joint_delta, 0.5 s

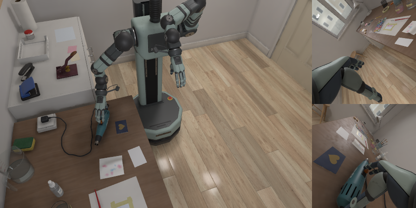R joints 122 2 -55 129 -54 40 -15, 415 -428 59, 15 -6 -99, 91 -38 16, 81, tips 13 -25 96, 19 88 105, 3 99 100, -11 88 102. L joints 145 -6 64 81 65 -22 -2, 511 -52 303, 0 0 -100, -100 0 0, 81, tips 13 10 103, 18 -89 104, 3 -89 105, -11 -90 102. Torso joints 622. Camera 1254 -400 1025, -64 21 -74, 32 95 0

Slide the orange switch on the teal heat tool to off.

R499499500499502498504459t504553509i499460501m500481503r500500500 L500499500499500499499500
